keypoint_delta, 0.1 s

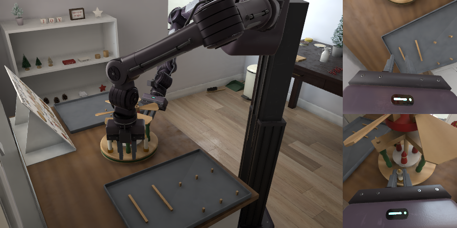R -96 668 1091, -33 63 -70, -90 0 43, 14. L -126 577 738, 0 100 0, 100 0 6, 28. Base. Camera 747, 1 50 87, 100 -2 0

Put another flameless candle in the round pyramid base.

R498503498489505510516505497 L500500500500500501500500501 B500500500
